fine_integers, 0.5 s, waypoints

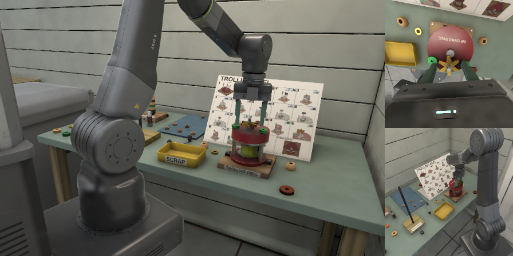R 505 -85 165, 0 0 -100, 50 -87 0, 64. Base. Camera -208 -483 417, 70 63 -33, 67 -74 2
50486,-8475,16483,30353,8061,-10,6399,0,0,0

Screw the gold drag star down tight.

50474,-8478,16562,21124,23257,-13,6398,-33,-14,0
